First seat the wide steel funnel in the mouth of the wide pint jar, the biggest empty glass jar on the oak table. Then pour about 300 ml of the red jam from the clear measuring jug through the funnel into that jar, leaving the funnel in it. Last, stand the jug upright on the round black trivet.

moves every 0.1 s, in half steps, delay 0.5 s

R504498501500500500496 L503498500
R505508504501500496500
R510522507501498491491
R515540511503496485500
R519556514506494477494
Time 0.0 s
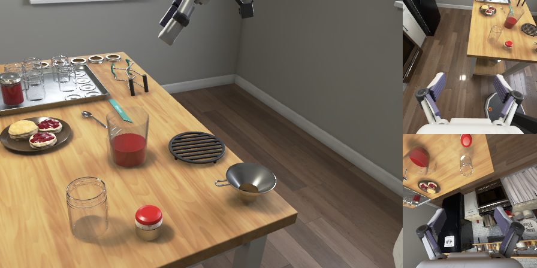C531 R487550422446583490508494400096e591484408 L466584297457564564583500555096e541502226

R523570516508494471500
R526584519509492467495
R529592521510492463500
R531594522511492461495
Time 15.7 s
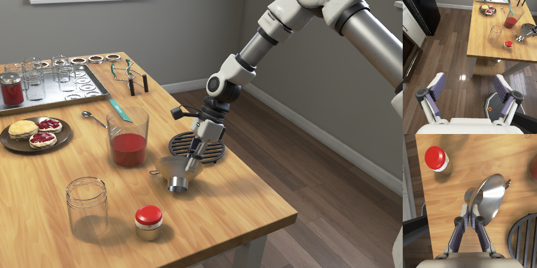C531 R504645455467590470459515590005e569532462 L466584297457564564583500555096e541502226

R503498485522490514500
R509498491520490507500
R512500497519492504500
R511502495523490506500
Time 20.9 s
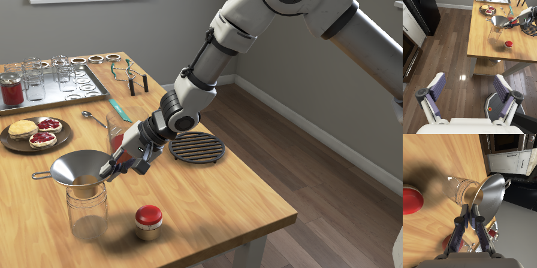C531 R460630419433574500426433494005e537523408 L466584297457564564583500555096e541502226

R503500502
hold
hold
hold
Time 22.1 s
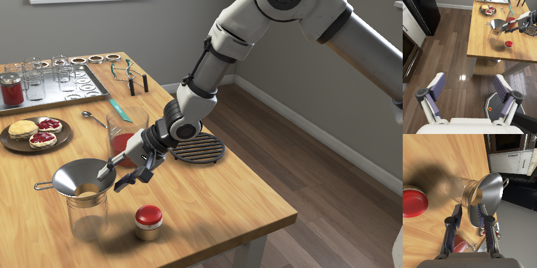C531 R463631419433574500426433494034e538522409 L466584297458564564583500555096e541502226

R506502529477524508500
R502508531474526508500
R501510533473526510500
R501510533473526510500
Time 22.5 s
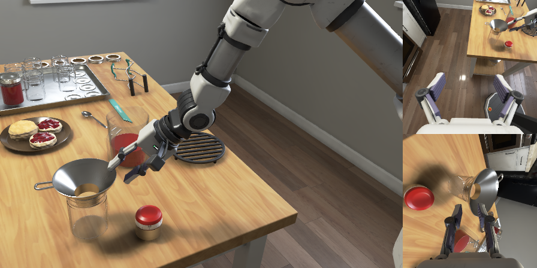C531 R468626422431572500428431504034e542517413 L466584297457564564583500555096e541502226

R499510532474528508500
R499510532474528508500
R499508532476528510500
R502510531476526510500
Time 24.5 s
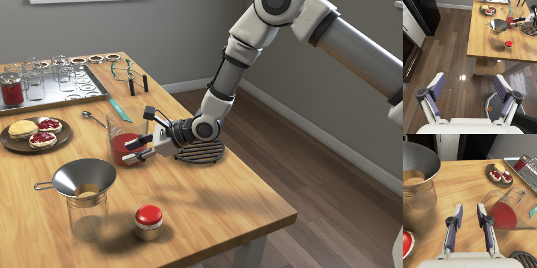C531 R466637454416552516502473596031e543536440 L466584297457564564583500555096e541502226

R502506518485516507500
R501502513489512505500
R503500507
hold
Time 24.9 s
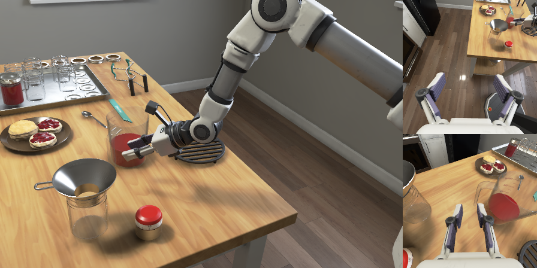C531 R466639460417551522521491597031e543539442 L466584297457564564583500555096e541502226

hold
hold
hold
hold
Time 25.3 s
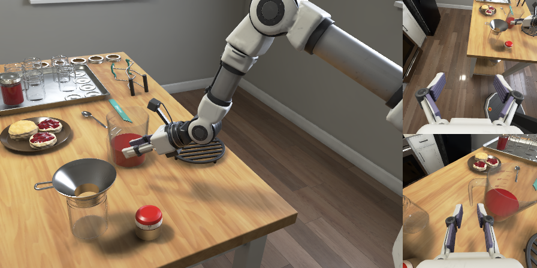C531 R466640463417550526529500596031e543540442 L466584297457564564583500555096e541502226

R502498497
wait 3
R493504503
R485508507
R476516510500502500500
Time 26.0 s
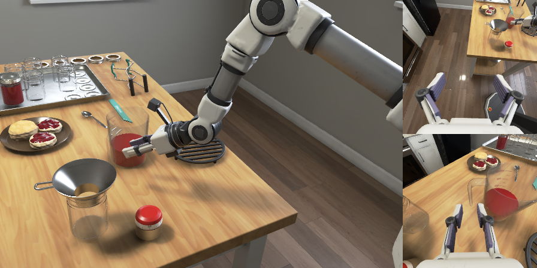C531 R466640463417550526529499596031e542540442 L466584297457564564583500555096e541502226

R466518513
R459524512
R458524514
R461524514
R463520513500502500500
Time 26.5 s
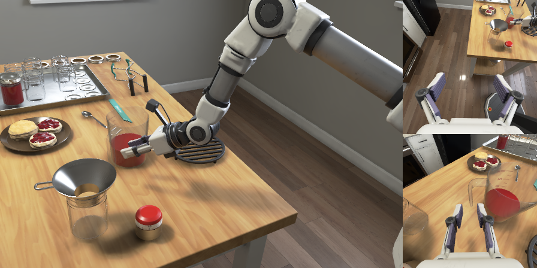C531 R464641463418550526529500596031e540543441 L466584297457564564583500555096e541502226

R473516510
R481510506
R490504503
hold
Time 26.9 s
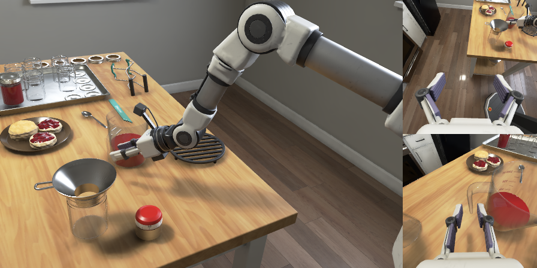C531 R454647467418550526530500595031e536551438 L466584297457564564583500555096e541502226

hold
R503498500499500502469
R503498500
R503498500500500500500
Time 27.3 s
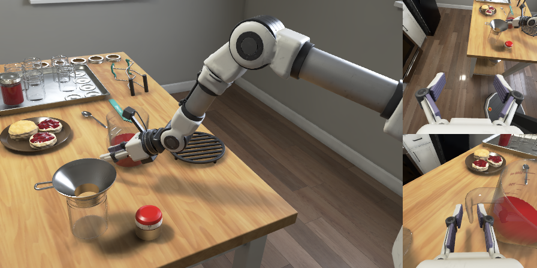C531 R449650468418551527531500595031e534556437 L466584297457564564583500555096e542502226

R503498500
hold
hold
R503494500
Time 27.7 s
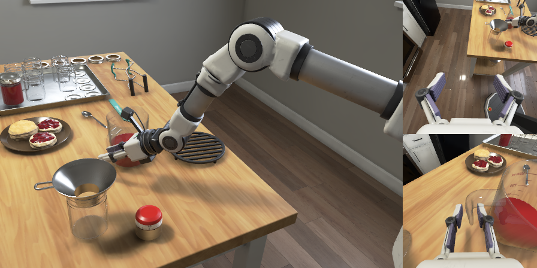C531 R449650468418550527531500595022e534556437 L466584297457564564583500555096e541502226

R503486500
R503474500
R503466500
R501458498
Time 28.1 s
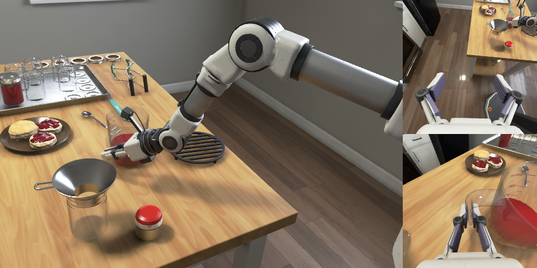C531 R449650468418550528531498595009e533556437 L466584297457564564583500555096e541502226

R503458500
R503462500
R506472499
R503482500
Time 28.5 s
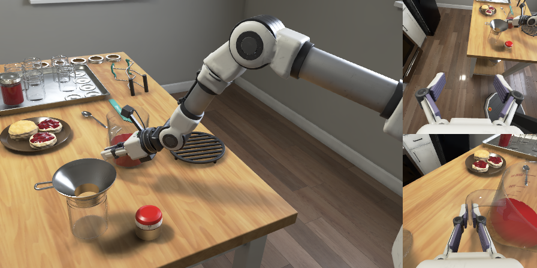C531 R449648468418551526531502595009e535553437 L466584297458564564583500555096e542502226

hold
hold
R507482490506496499500
R511468481507494497500
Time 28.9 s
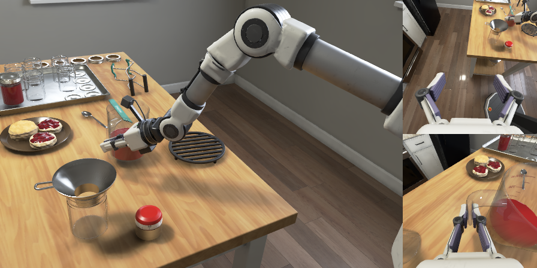C531 R449640468418551526531502595009e536548438 L466584297457564564583500555096e542502226

R515452472507490497500
R517446463504488498500
R519436452503484500500
R524430443503480500500
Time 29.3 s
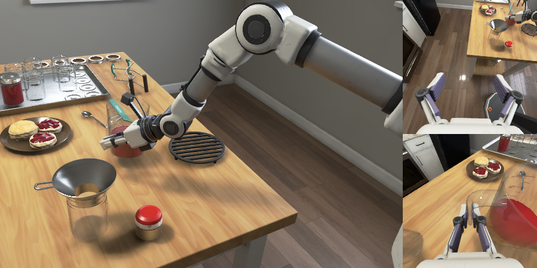C531 R449640468418551526531502595009e537547438 L466584297458564564583500555096e542502226

R527422431503476500500
R532420422501474498500
R535422414501472498500
R535428410500470500500
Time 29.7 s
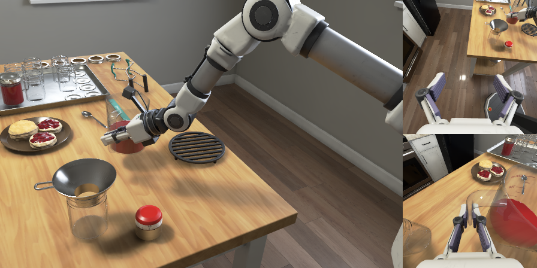C531 R451631462416551520524501597009e541537437 L466584297457564564583500555096e542502226

R536436405498468499500
R537444401497468498500
R539452398496468499500
R542456394494468498500
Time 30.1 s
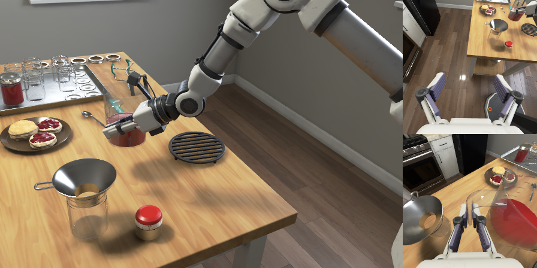C531 R457617448414551506509503600009e548522434 L466584297458564564583500555096e542502226

R540462390491468499500
R538466389490468497500
R536470388488470496500
R532470390486474495500
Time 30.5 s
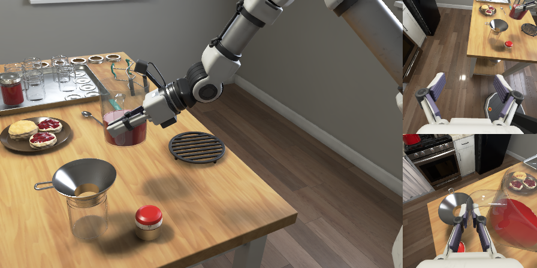C531 R463605428416552486488507599009e554511427 L466584297458564564583500555096e541502226

R528470392485476494500
R523470393483480493500
R517472404481484492500
R508474417480490490500
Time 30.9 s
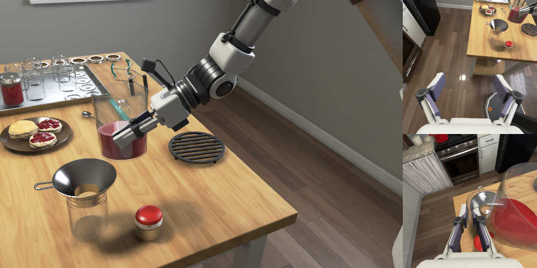C531 R471599406422552464468517593009e556504415 L466584297457564564583500555096e541502226

R496476438477496491500
R487478456475500490500
R478482476474506488500
R471486492472510487500
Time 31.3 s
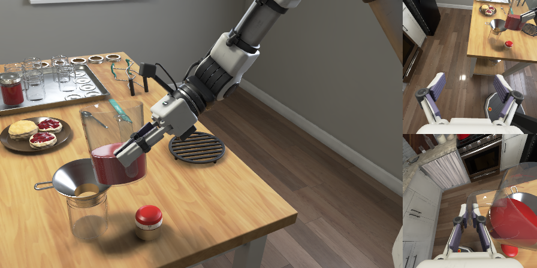C531 R476593382433550445456534583009e555501398 L466584297457564564583500555096e541502226

R464488509471516489500
R460488518471518489500
R459490527471520489500
R462494529470520491500
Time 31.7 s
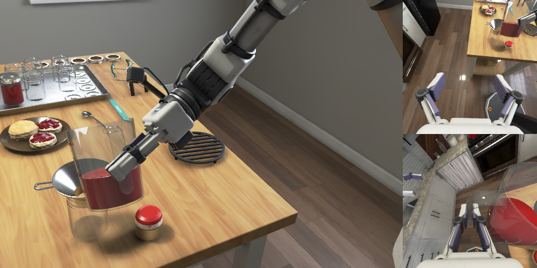C531 R474590372438545436458550576009e553503390 L466584297457564564583500555096e541502226

R464494533470520491500
R465494534467520491500
R468492538467520491500
R472492539469520492500
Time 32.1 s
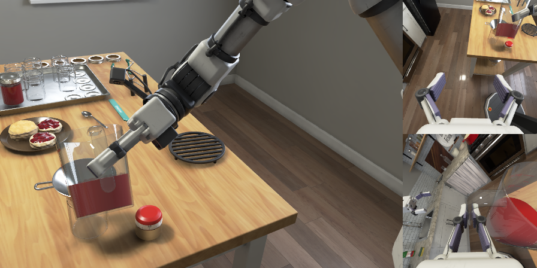C531 R464588374435536434474571565009e548507395 L466584297457564564583500555096e541502226

R472490542467520494500
R476490544466520495500
R479488546466520495500
R482488549465518497500
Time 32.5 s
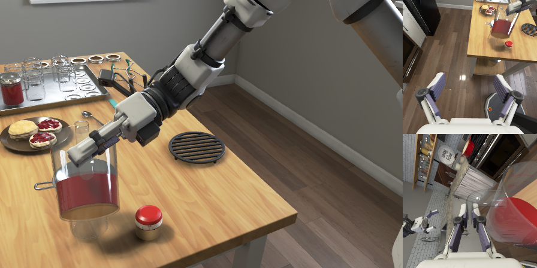C531 R457588380429527435486585551009e544512402 L466584297457564564583500555096e542502226

R484486550465518497500
R487486552464518499500
R491484550467518501500
R494484545470516501500
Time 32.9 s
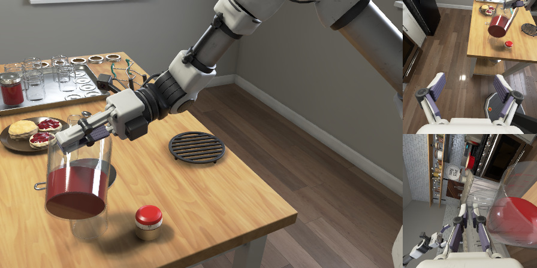C531 R450587388421516440496595531009e541517408 L466584297457564564583500555096e542502226

R496486539474514498500
R498486533477512501500
R501490526482508502500
R503492520486506502500
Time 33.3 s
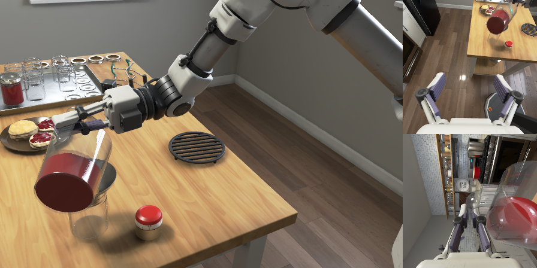C531 R446584399414502449499600504009e540521414 L466584297457564564583500555096e542502226

R503492512489504502500
hold
hold
R503496500497500500500
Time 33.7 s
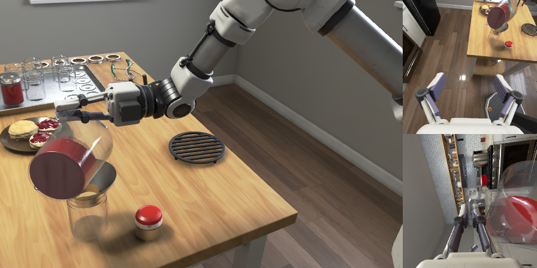C531 R445583406410495457499600490008e540522418 L466584297457564564583500555096e542502226

hold
R504496501494500501500
hold
hold
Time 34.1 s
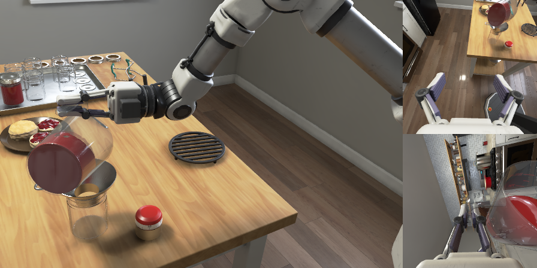C531 R445582408409493459499599485008e540523418 L466584297457564564583500555096e542502226

hold
hold
R504494508493502503500
R504494518486504502500
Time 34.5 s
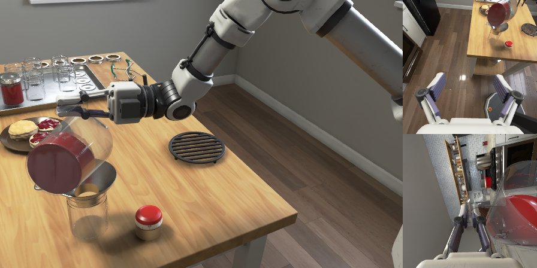C531 R445583408409492459499599484008e540523418 L466584297457564564583500555096e542502226

R506494529480506503500
R508492540475508504500
R510494544469510505500
R510496547466510505500
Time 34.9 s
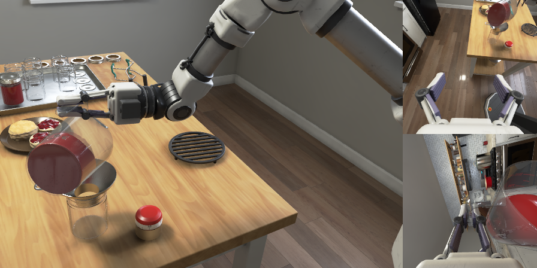C531 R445583408409492459498599484008e540523418 L466584297457564564583500555096e542502226

R512498545468510507500
R512498541471508506500
R511500533476506505500
R508500523482504504500
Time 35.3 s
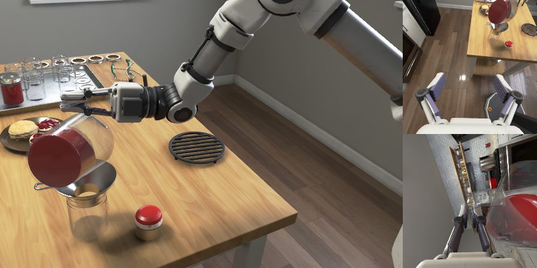C531 R445582414408485465495596471009e540526423 L466584297458564564583500555096e542502226

R506496512488502503500
hold
hold
hold
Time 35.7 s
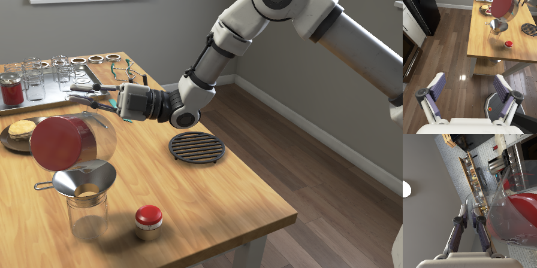C531 R447583423406476475490588453009e539529427 L466584297458564564583500555096e542502226

hold
hold
hold
hold
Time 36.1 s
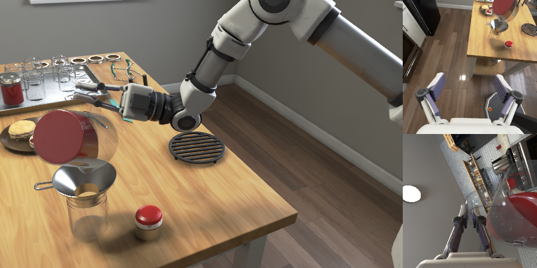C531 R447583425406473477488585449009e539530427 L466584297457564564583500555096e542502226

hold
hold
hold
hold
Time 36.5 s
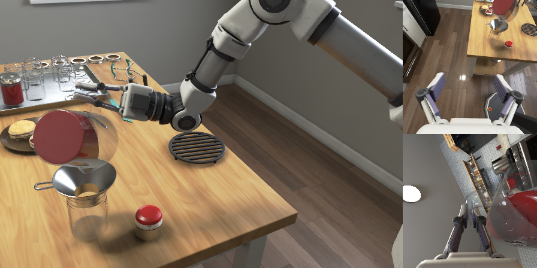C531 R447583425406473477488585449009e539530427 L466584297457564564583500555096e542502226

hold
hold
R505496504494500501500
R505496506493500503500
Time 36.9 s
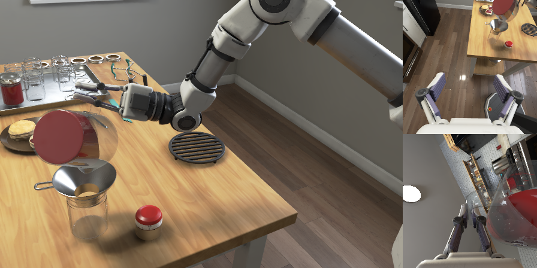C531 R447583425406473477488585449009e539530427 L466584297457564564583500555096e542502226

R504496508490500503500
R504496508
R505498506492502501500
R505498506492502501500
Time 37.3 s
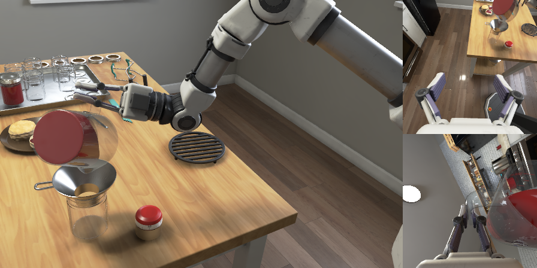C531 R447583425406473477488585449009e539530428 L466584297457564564583500555096e542502226

R505496506490500503500
R505496506492500504500
R505496506492500504500
R505496506490500503500
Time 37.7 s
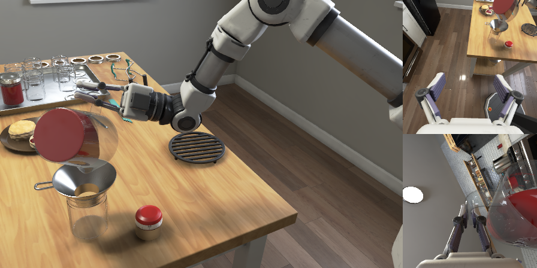C531 R448583427407472478488583446009e539531428 L466584297457564564583500555096e542502226

R505496506490500503500
R505498506490502503500
R505498506490502503500
R505496506492500501500
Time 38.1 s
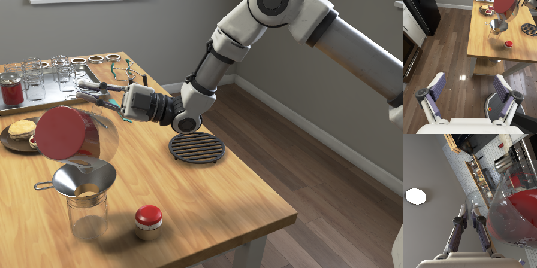C531 R448584428407470479487581443009e539532429 L466584297457564564583500555096e542502226

R505496506492500501500
R505496506490500503500
R505498506490500503500
R505498506490500503500
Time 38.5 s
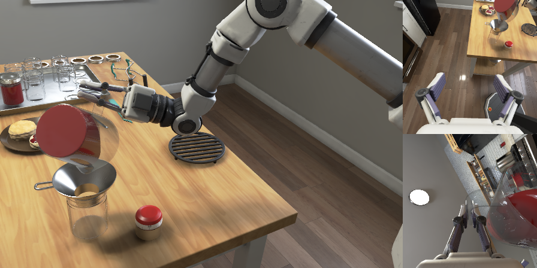C531 R448584429407468481485579440009e538533429 L466584297457564564583500555096e542502226

R505498506
R505498506490500503500
R505496506
R505496506490502503500
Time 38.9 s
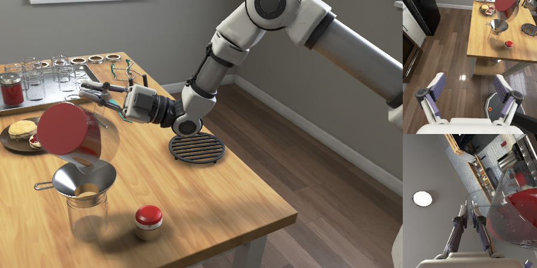C531 R449585431407467482485576437009e538534430 L466584297457564564583500555096e542502226

R505498506490502503500
R504498505
hold
R503496502494500501500
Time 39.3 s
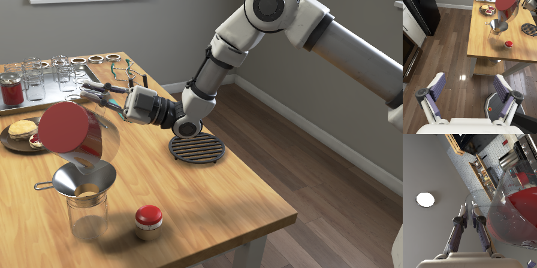C531 R449585432408465483484574434009e538535431 L466584297457564564583500555096e542502226

hold
hold
hold
hold
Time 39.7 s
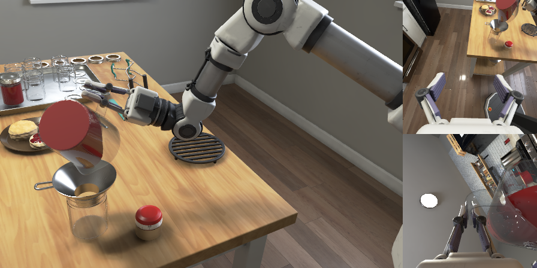C531 R449586433408464485483572433009e538536431 L466584297457564564583500555096e542502226

hold
R506494499
hold
hold
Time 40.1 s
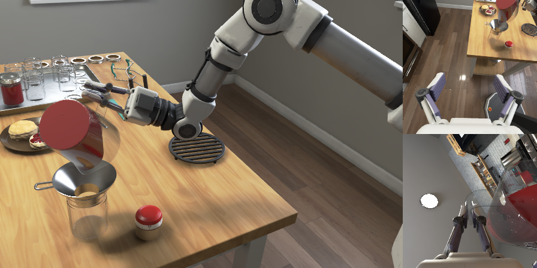C531 R449586433408465485483572432009e538536431 L466584297457564564583500555096e542502226

hold
hold
hold
hold
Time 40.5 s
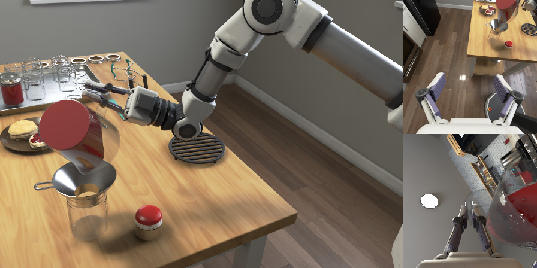C531 R450586433408465485484572432009e538536431 L466584297457564564583500555096e542502226

hold
hold
hold
hold
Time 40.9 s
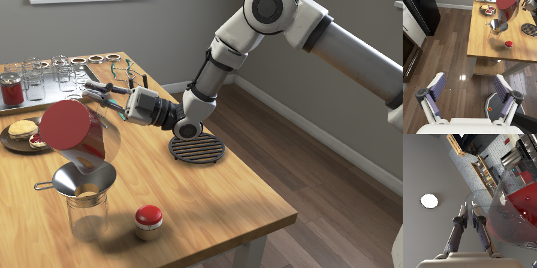C531 R450586433408465485484572432009e538536431 L466584297457564564583500555096e542502226

hold
hold
hold
hold
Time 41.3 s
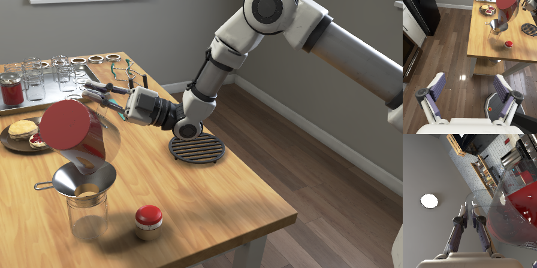C531 R450586433408465485484572432009e538536431 L466584297457564564583500555096e542502226

hold
hold
hold
hold
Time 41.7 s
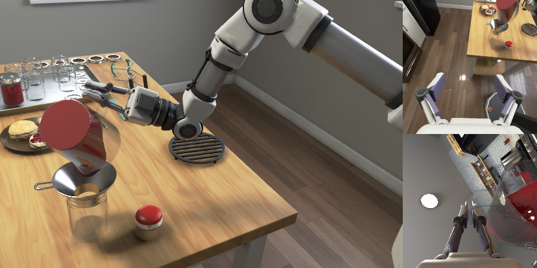C531 R450586433408465485484572432009e538536431 L466584297457564564583500555096e542502226

hold
hold
hold
hold
